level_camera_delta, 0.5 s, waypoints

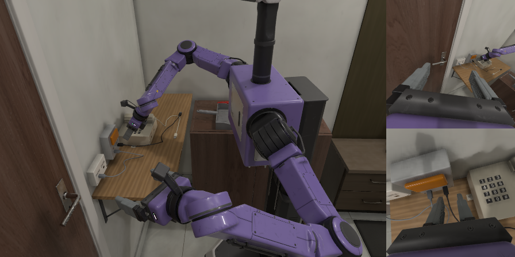R -333 719 1091, -56 83 9, 16 0 99, 32. L -137 448 459, -74 28 61, 63 -4 78, 94. Base. Camera 839, -2 54 84, 100 4 0

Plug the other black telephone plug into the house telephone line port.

R590474634500570499500 B500500500
